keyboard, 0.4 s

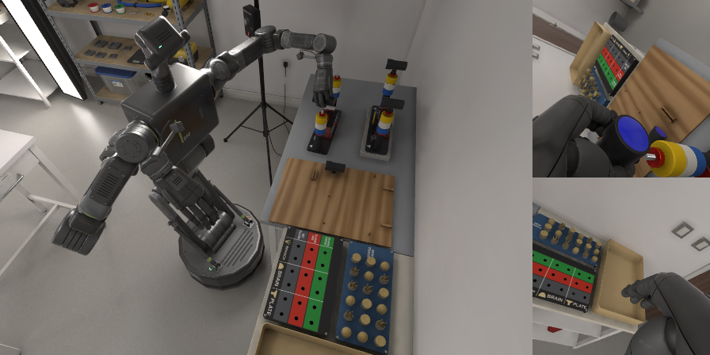R -209 676 433, 0 100 -1, 84 0 -54, 96, tips 15 -12 123, 21 106 124, 4 106 125, -13 107 122, -28 104 102. L 194 844 1032, 27 96 -11, 36 1 93, 10, tips 13 -33 123, 25 -59 125, 6 -58 125, -11 -44 56, -22 -41 51. Base. Camera 1126, -4 79 61, 100 5 0

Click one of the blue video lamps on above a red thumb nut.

L> f9 w2 k3 q1 j1 x10
